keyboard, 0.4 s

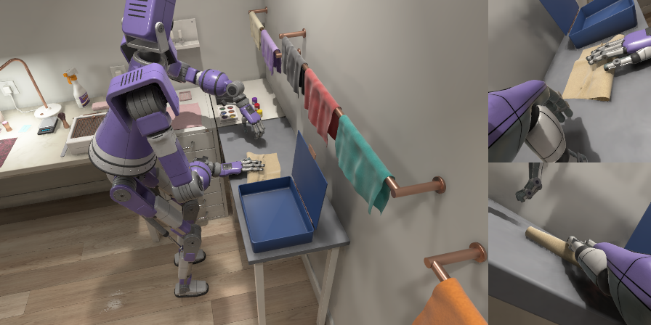R -61 1075 1145, 52 84 13, 85 -53 5, 29, tips 56 104 74, 26 143 96, 5 153 102, -18 145 98. L -26 979 1340, 0 100 0, -70 0 71, 59, tips 15 -9 124, 21 -84 125, 4 -84 125, -12 -84 122. Base. Camera 1757, -4 65 76, 100 6 0

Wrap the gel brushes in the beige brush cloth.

R> d16 w1
